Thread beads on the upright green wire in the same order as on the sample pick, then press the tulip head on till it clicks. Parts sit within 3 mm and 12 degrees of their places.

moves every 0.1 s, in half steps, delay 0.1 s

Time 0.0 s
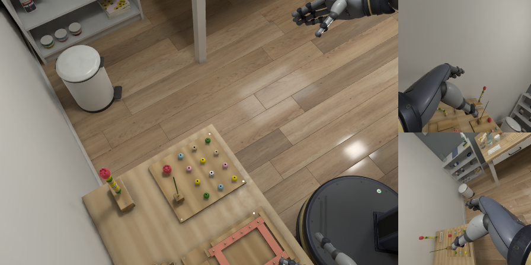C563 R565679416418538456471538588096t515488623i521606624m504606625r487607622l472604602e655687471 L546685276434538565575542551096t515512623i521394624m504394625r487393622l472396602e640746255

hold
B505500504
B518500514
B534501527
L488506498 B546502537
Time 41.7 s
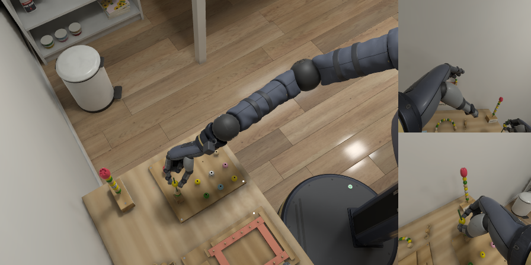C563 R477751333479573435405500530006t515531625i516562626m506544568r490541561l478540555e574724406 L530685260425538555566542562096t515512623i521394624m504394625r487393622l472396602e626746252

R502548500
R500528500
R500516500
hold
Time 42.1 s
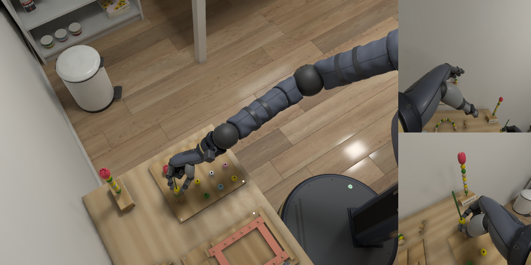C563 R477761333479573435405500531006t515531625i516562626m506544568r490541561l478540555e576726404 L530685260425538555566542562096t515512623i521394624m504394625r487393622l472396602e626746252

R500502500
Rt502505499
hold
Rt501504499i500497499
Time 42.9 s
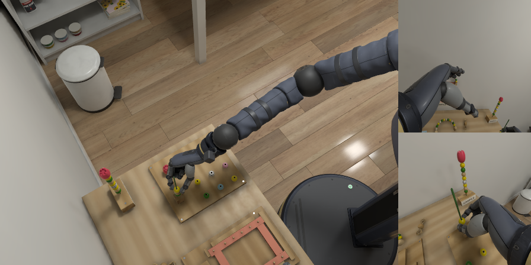C563 R477761333479573435405500531008t516530625i516563626m506544568r490541561l478540555e576727405 L530685260425538555566542562096t515512623i521394624m504394625r487393622l472396602e626746253

R516504530500496500500t500495500i500505500m500500501r500500501
R526510536500492500500t500489500i500511500m500500502r500500502l500500502
R542524540500484500500t499491499m500499503l500499503
R556534544500476500500i499506499m500499503r500500502e526494578
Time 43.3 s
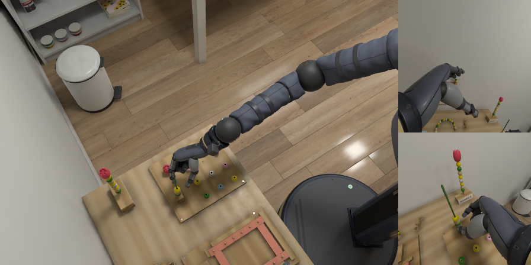C563 R481763340482573435404500527021t516522625i516571626m506543570r490541562l478540556e581728414 L530685260425538555566542562096t515512623i521394624m504394625r487393622l472396602e626746253

R566540546500470500500m500500504r500500502l501499502
R568542546500468500500
R562538542498472498500r500500502
R550532534498476498500r500499501l500500501
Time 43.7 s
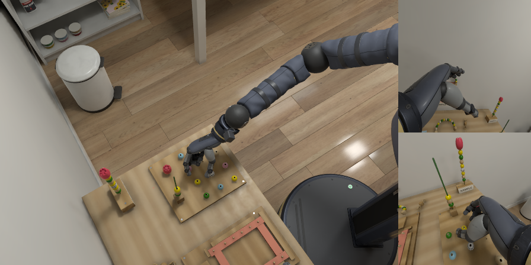C563 R495771349496574432400500506025t515519624i515575625m506543574r490541565l479539559e586724430 L530685260425538555566542562096t515512623i521394624m504394625r487393622l472396602e625746252

R534526522500484500500r500499501
R518524512500492500500
R508518504
R502512502
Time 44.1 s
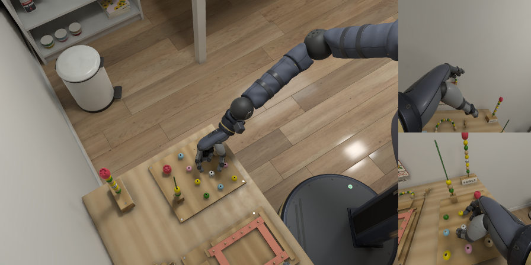C563 R502776353502573432400500496026t515518624i515575625m506543574r490540566l479539560e587722435 L530685260425538555566542562096t515512623i521394624m504394625r487393622l472396602e625746252

R502506500
hold
hold
hold
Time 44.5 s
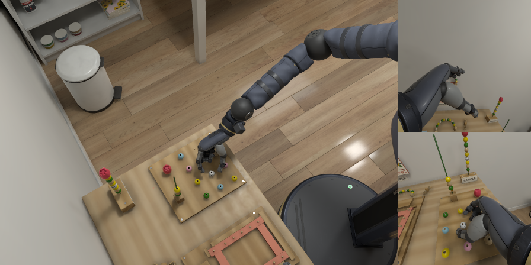C563 R502778354503573432400500496026t515518624i515575625m506543574r490540566l479539560e587722434 L530685260425538555566542562096t515512623i521394624m504394625r487393622l472396602e625746252

R500510500t500504500i500496500
R500518500
R500526500t500504500i500496500
R500526498t500503500i500496500
R500520500t500503500i500496500
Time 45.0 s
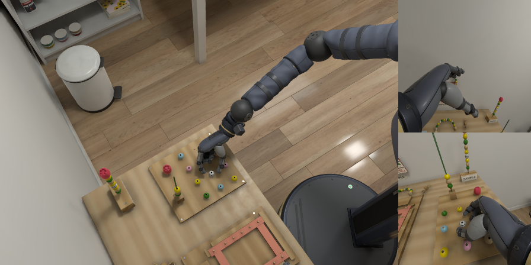C563 R502782354503573432400500496020t515523624i515571625m506543574r490540566l479539560e587723433 L530685260425538555566542562096t515512623i521394624m504394625r487393622l472396602e625747252

R500512500t500503500i500496500
R500506500t500503500i500496500
Rt500503500i500496500
Rt500503500i500496500
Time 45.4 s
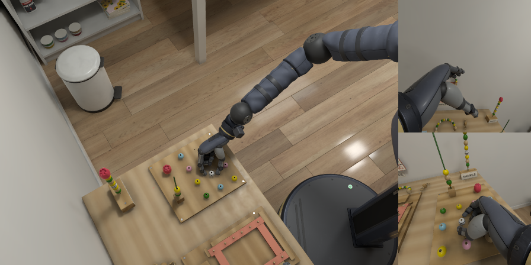C563 R502785353503573432400500496014t515526624i515566625m506543574r490540566l479539560e587724432 L530685260425538555566542562096t515512623i521394624m504394625r487393622l472396602e625746252

Rt500504500i500496500
Ri500496500
Rt499504500i500495500
Rt499504500i500495500
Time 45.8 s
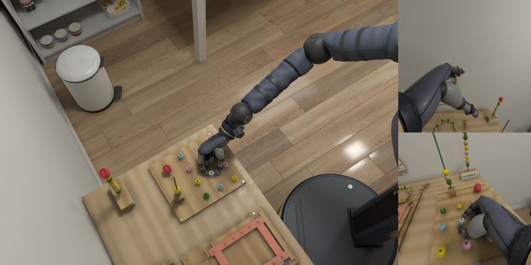C563 R502785353503573432400500496008t516529624i515562626m506543574r490540566l479539560e587724432 L530685260425538555566542562096t515512623i521394624m504394625r487393622l472396602e625746252

Rt500502499i501498499
Rt500503499i501496498m500500498r500500498l500500498
R500498500t500506499i501494499m500500497r500500497
R500496500i500495499m500500497l501500497
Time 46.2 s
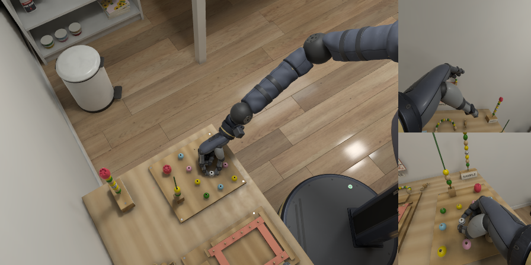C563 R502785354503573432400500496007t516530624i516561625m506543574r490540565l479539559e587724432 L530685260425538555566542562096t515512623i521394624m504394625r487393622l472396602e625747252

R500486500m500500497r500500498
R500472500
R494448498t501505499m500500498r499501498l500501498
R488426494
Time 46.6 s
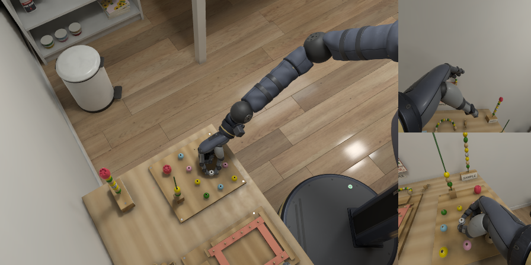C563 R502780354503573432400500496007t515530625i515561626m506544570r491540562l479539556e587723434 L530685260425538555566542562096t515512623i521394624m504394625r487393622l472396602e625747252

R476410486e478470510
R464402482
R458400478
R456402476
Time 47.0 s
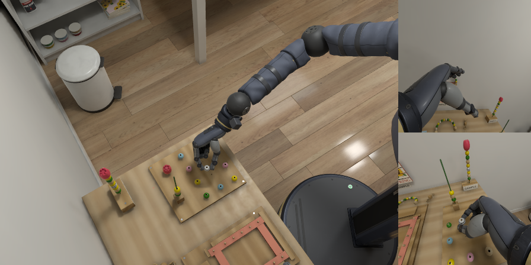C563 R496761351502573432400500496007t515530625i515561626m506544569r490541561l479540555e581716434 L530685260425538555566542562096t515512623i521394624m504394625r487393622l472396602e626746253

R456402476
R456402478
R456410478
R454420478
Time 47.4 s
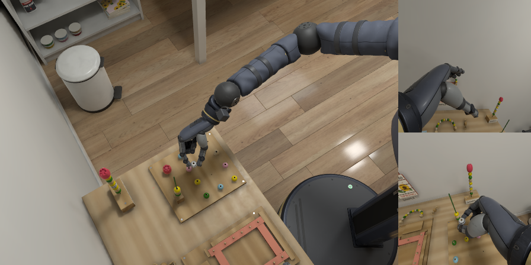C563 R487740346503573432400500496007t515530625i515561626m506544569r490541561l479540555e572709429 L530685260425538555566542562096t515512623i521394624m504394625r487393622l472396602e626746253

R458440480
R464460484
R474478490e480478482
R484488496
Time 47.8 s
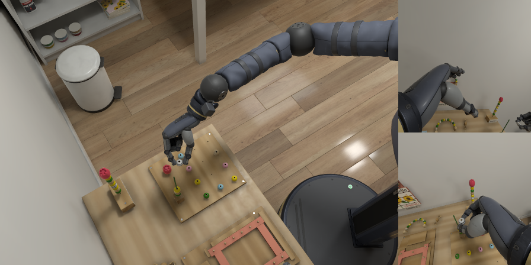C563 R478729342503573432400500496007t515530625i515561626m506544569r490541561l479540555e565703423 L530685260425538555566542562096t515512623i521394624m504394625r487393622l472396602e626746253

hold
hold
R500500500
hold
hold
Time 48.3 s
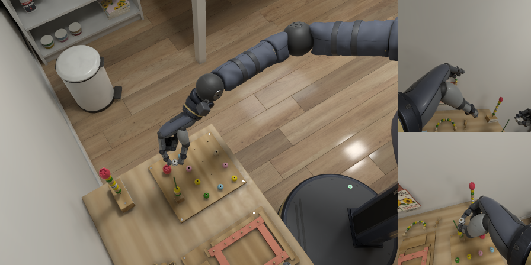C563 R477728341503573432400500496007t515530625i515561626m506544569r490541561l479540555e565702423 L530685260425538555566542562096t515512623i521394624m504394625r487393622l472396602e626746253

R498500490
R498500476
R498500464
R496502460
R498506470
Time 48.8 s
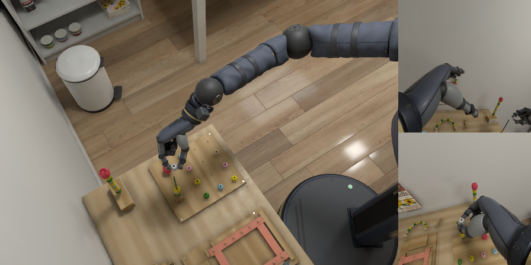C563 R476728336503573432400500496007t515530625i515561626m506544569r490541561l479540555e563702418 L530685260425538555566542562096t515512623i521394624m504394625r487393622l472396602e626746253

R500510484
R500512496
R500514500
R500520500
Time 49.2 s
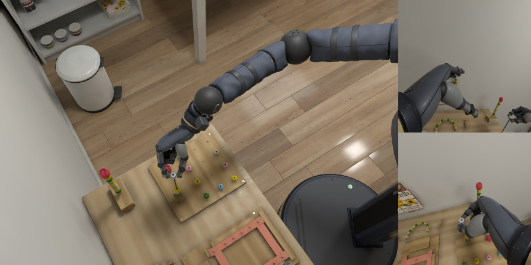C563 R476730333503573432400500496007t516530625i515561626m506544569r490541561l479540555e563703416 L530685260425538555566542562096t515512623i521394624m504394625r487393622l472396602e626746252

R500526500
R500536500
R500548502
R500568502
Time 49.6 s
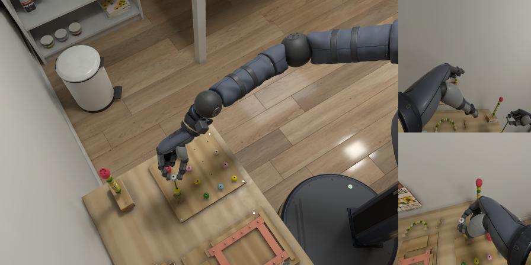C563 R476735333503573432400500496007t516530625i515561626m506544569r490541561l479540555e564705415 L530685260425538555566542562096t515512623i521394624m504394625r487393622l472396602e626746252

R500582500
R500578498
R498558500
R500536500
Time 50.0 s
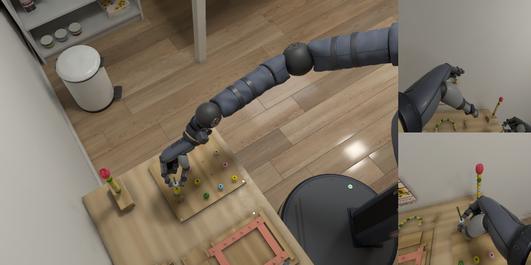C563 R476751333503573432400500496007t515530625i515561626m506544569r490541561l479540555e566711411 L530685260425538555566542562096t515512623i521394624m504394625r487393622l472396602e626746252

R502522502
R500508500
Re496494502
hold
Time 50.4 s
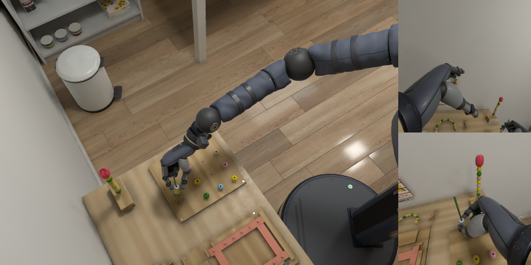C563 R476757333503573432400500496007t516530625i515561626m506544569r490541561l479540555e566713410 L530685260425538555566542562096t515512623i521394624m504394625r487393622l472396602e625747252

hold
R500500502t501504499i500496499
R500500506t500502500i500499500
R500500514t500499500i500501500
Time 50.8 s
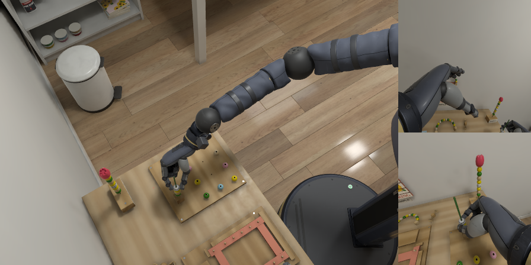C563 R476756333503573432400500496007t516530625i515561626m506544569r490541561l479540555e566713410 L530685260425538555566542562096t515512623i521394624m504394625r487393622l472396602e625747252

R502500522t500498500i500502500
R504506528500502500500t500497500i500503500
R510514530500504500500t500492500i500509500m500500502r500500502l500500501
R522526526500512500500t500490500i500512500l500499502
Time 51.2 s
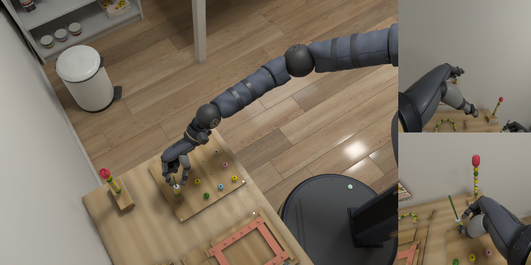C563 R476757337502573432400500497010t516528625i516563626m506544569r490541561l479540555e567713413 L530685260425538555566542562096t515512623i521394624m504394625r487393622l472396602e625747252

R532538522500522500500m500500502r500499503l500499503
R544550520500528500500m500500502r500500502
R552556522498530500500t500499500m500500503r500500502l500500502
R548554522498530500500r500500502
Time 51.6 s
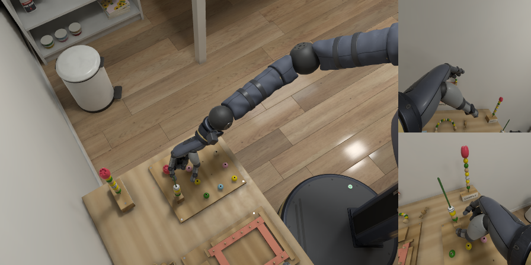C563 R484766343491573433401500513025t515519625i515574626m506543572r490540564l478539558e579724420 L530685260425538555566542562096t515512623i521394624m504394625r487393622l472396602e625747252

R540546518498528502500l501500501
R526538512500518502500m500500501
R514532508500508500500
R504522504500504500500
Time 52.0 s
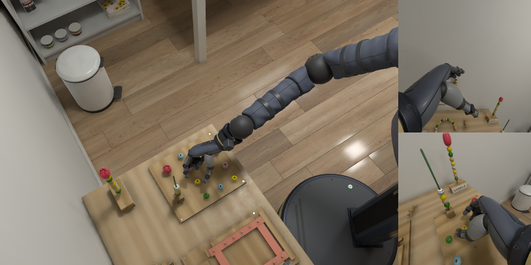C563 R491776346480572434404500529025t515519625i515575626m506543574r490540566l479539559e589733418 L530685260425538555566542562096t515512623i521394624m504394625r487393622l472396602e625747252

R502514502
R502506500
hold
hold
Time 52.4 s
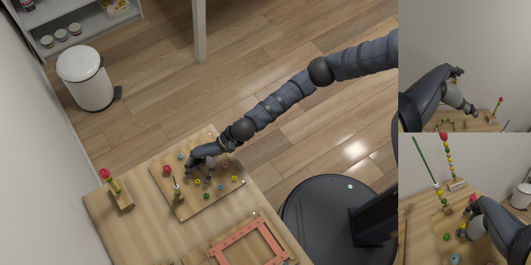C563 R491778347479572434405500531025t515519625i515575626m506543574r490540566l479539559e590734417 L530685260425538555566542562096t515512623i521394624m504394625r487393622l472396602e625747252

R500510500t500506500i500494500
R500518500
R500526498t499506500i499493500
R500526498t500506500i500493500
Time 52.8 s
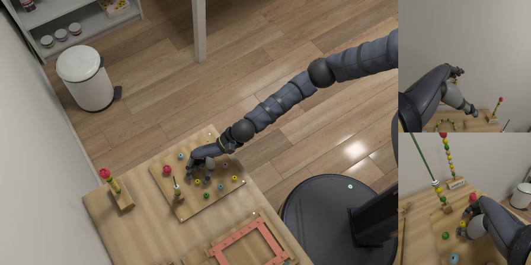C563 R491781347479572434405500531018t515524625i516569626m506543574r490540566l479539559e590735417 L530685260425538555566542562096t515512623i521394624m504394625r487393622l472396602e625747252

R500522500t500505500i500493500
R500512500t500506500i501493500
Rt500505500i501493500
Rt499501499
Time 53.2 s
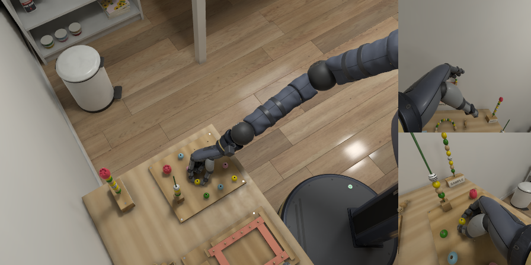C563 R491784346479572434405500531008t516530625i516561626m507543574r490540566l479539559e590735415 L530685260425538555566542562096t515512623i521394624m504394625r487393622l472396602e625747252

Rt500505498i501494498m500500499r500500499l500500499
Rt500506498m500500497r500500497l500500498
Rt500508499i500494498l500500497
Rm500500497r500500497
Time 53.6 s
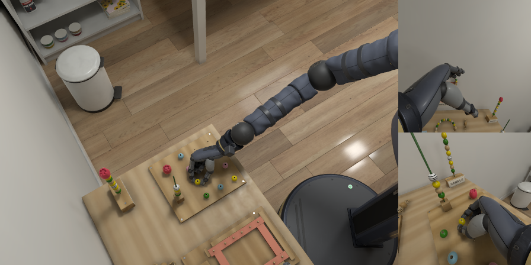C563 R491784346479572434405500531007t515530625i516560626m507544572r490540563l479539557e590735415 L530685260425538555566542562096t515512623i521394624m504394625r487393622l472396602e625747252

R500496500m500500497r500501498l500501498
R500486500
R500474500
R498450498e490486520
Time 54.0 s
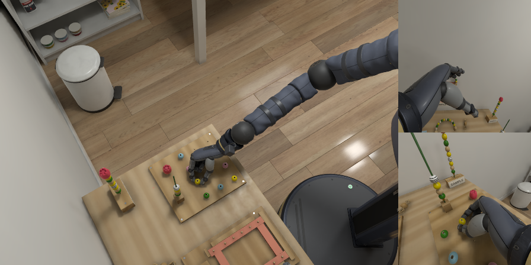C563 R491783346479573434405500531007t515530625i515561626m507544569r490541561l478540555e591735415 L530685260425538555566542562096t515512623i521394624m504394625r487393622l472396602e625747252

R498426496
R494408494
R492402490
R490398486
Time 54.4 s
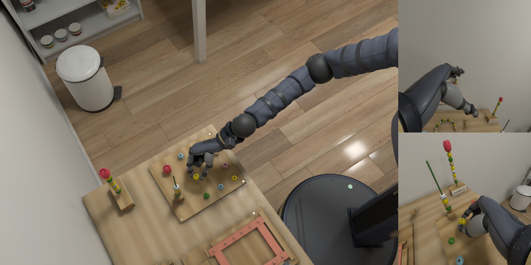C563 R490764345478572434405500531007t515530625i515561626m507544569r490541561l478540555e587731420 L530685260425538555566542562096t515512623i521394624m504394625r487393622l472396602e625747252

R492398486e466468508
R490396486
R488398488
R484408488
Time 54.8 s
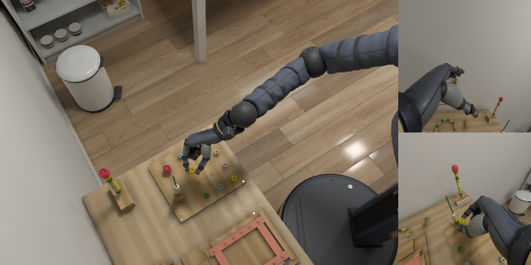C563 R488744342479572434405500531007t515530625i515561626m507544569r490541561l478540555e582726421 L530685260425538555566542562096t515512623i521394624m504394625r487393622l472396602e625746252

R476422490
R472446494
R470466498
R478482500
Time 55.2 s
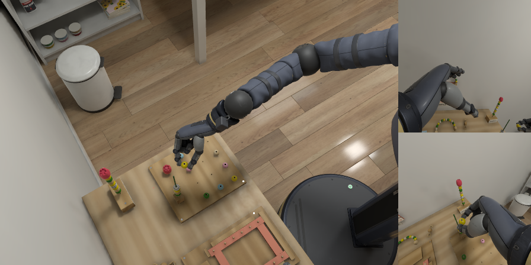C563 R482729341479573434405500531007t515530625i515561626m507544569r490541561l478540555e573719418 L530685260425538555566542562096t515512623i521394624m504394625r487393622l472396602e625746252

R486490500
hold
hold
hold
R494500490t502507498i501493498m500500499r500501499e492492496
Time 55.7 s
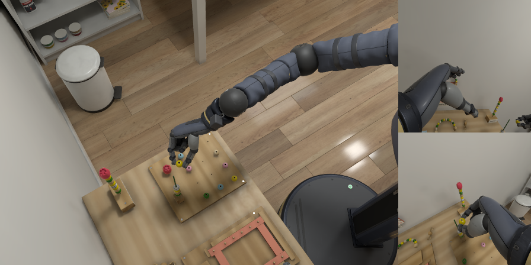C563 R481728341479572434405500531007t515530625i515561626m507544569r490541561l478540555e572718417 L530685260425538555566542562096t515512623i521394624m504394625r487393622l472396602e625746252

R488498480
R482498470
R482502466
R486504474
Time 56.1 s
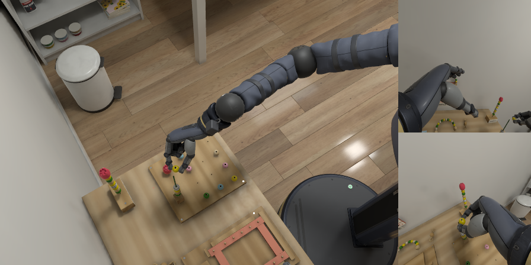C563 R477728335479572434405500530006t516531625i515560626m507544568r490542561l478540555e569716412 L530685260425538555566542562096t515512623i521394624m504394625r487393622l472396602e625747252

R492508486
R498512496
R500514500
R500518502
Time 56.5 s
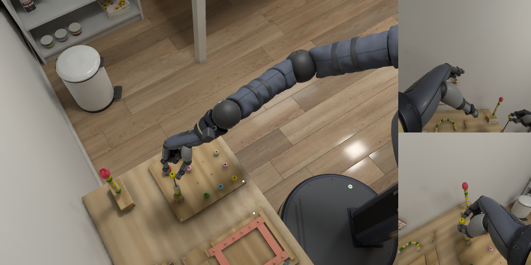C563 R476730333479572434405500531006t516531625i515560626m507544568r490542561l478540555e568716410 L530685260425538555566542562096t515512623i521394624m504394625r487393622l472396602e625747252

R500522500
R500530498
R500538500
R502556502
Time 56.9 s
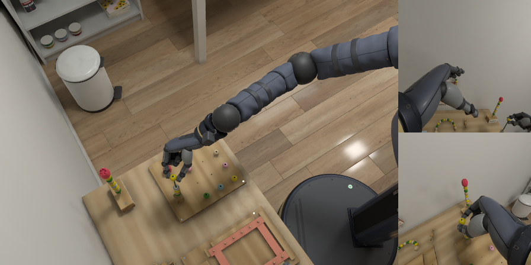C563 R476737333479573434405500530006t516531625i515560626m507544568r490542561l478540555e570719409 L530685260425538555566542562096t515512623i521394624m504394625r487393622l472396602e625747252

R502568500t500506499
R500564500
R500548500
R500532498
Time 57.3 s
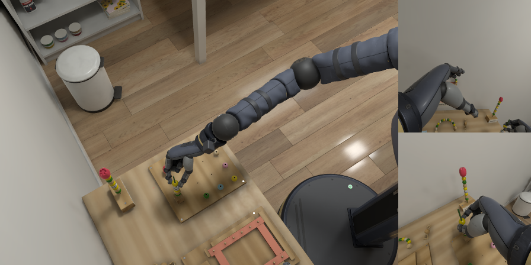C563 R476750333479572434405500531007t516530625i515560626m507544568r490542561l478540555e573723407 L530685260425538555566542562096t515512623i521394624m504394625r487393622l472396602e625747252

R500518500e500498500
Re498496504
R500500502
hold
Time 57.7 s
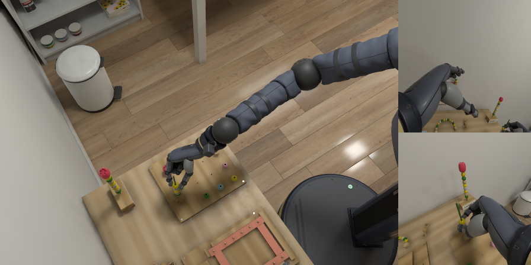C563 R476752333479572434405500531007t515530625i515560626m507544568r490542561l478540555e574723407 L530686260425538555566542562096t515512623i521394624m504394625r487393622l472396602e626746253

hold
hold
Rt500505499i501495499
R502500504t500502500i500498500
R504500514t500499500i500501500
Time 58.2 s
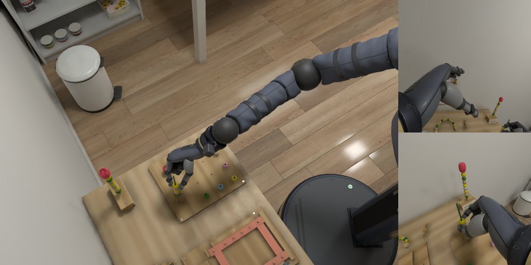C563 R476752333479572434405500531007t515530625i515561626m507544568r490542561l478540555e574723407 L530685260425538555566542562096t515512623i521394624m504394625r487393622l472396602e626746253

R510502524t500498500i499502500
R520508538t500497500i499503500
R530518550t500493499i499509499m500500502r500499502l500500501
R544532560t500489499i500513499m500499503r500500502l500500502
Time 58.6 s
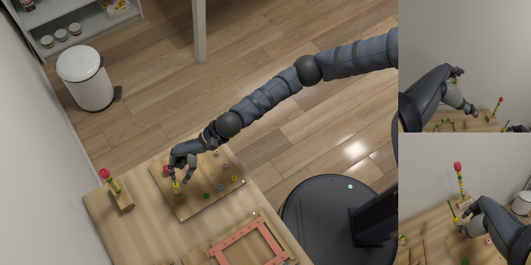C563 R480754341479573435405500531013t515526625i515565626m507544569r490541561l478540556e578725414 L530685260425538555566542562096t515512623i521394624m504394625r487393622l472396602e626746252

R554542566502498498500t500492499m500499503r500500502
R560546570t500496500i500505500m500500502r500500502l500500502
R560546570502500500500m499501503r500500502e560510568
R560550570r500500502
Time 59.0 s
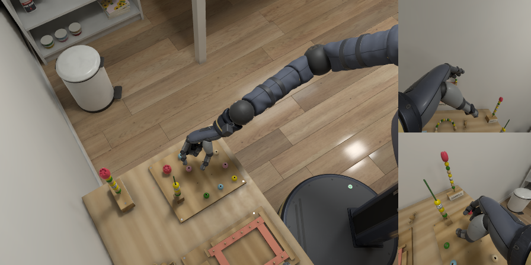C563 R491762354479573435405500530025t515518624i515575626m507543572r490541564l478540558e587728425 L530685260425538555566542562096t515512623i521394624m504394625r487393622l472396602e626746252

R560548568t500501500m500500502
R556544564r500499501l501499501
R550540556502500498500r500499501
R536536542
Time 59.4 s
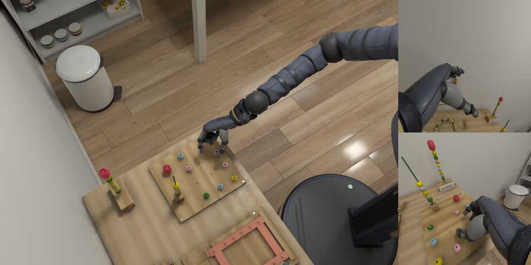C563 R503772368479574436405500531025t515519624i515575626m506543574r490541565l478539559e600730437 L530685260425538555566542562096t515512623i521394624m504394625r487393622l472396602e625746252

R522530526
R510524512
R502516502
hold
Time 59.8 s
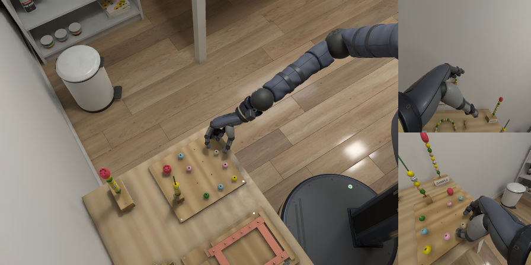C563 R507778373480574436405500531025t515519624i515575626m506543574r490540566l479539559e606730441 L530685260425538555566542562096t515512623i521394624m504394625r487393622l472396602e625746252

hold
R500500500
hold
Rt500504500i500495500
R500508500t500505500i500494500
R500518500t500505500i500494500
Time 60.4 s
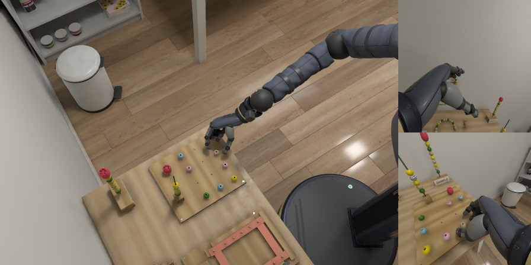C563 R507779373480574436405500531020t515522625i515571626m506543574r490540566l479539559e606730441 L530685260425538555566542562096t515512623i521394624m504394625r487393622l472396602e625746252

R500526500t500505500i500494500
R500526500t500504500i500494500
R500520500t499505500i500494500
R500512500t500505500i501493500
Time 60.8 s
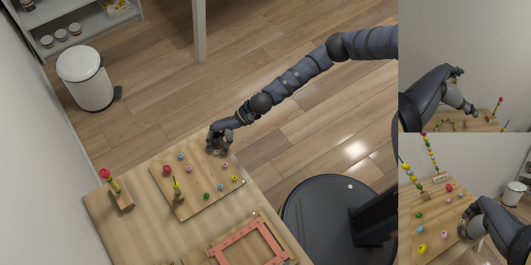C563 R507784373480574436405500531011t515527625i515564626m506543574r490540566l479539559e606732439 L530685260425538555566542562096t515512623i521394624m504394625r487393622l472396602e625746252

R500506500t500505500i501493500
Rt500500499
Rt500504499i501495498m500500499r500500499
Rt500505499m500500497r500500497l500500498
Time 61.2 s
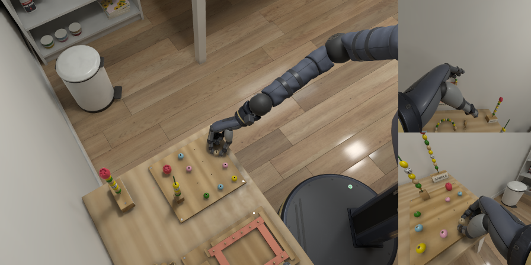C563 R507784373480574436405500531008t515529624i516560626m506543574r490540566l479539559e607732438 L530685260425538555566542562096t515512623i521394624m504394625r487393622l472396602e625746252

Ri500496498
R500498500m500500497r500500497l501500497
R500496500m500500497r500501498l501501498
R500486500
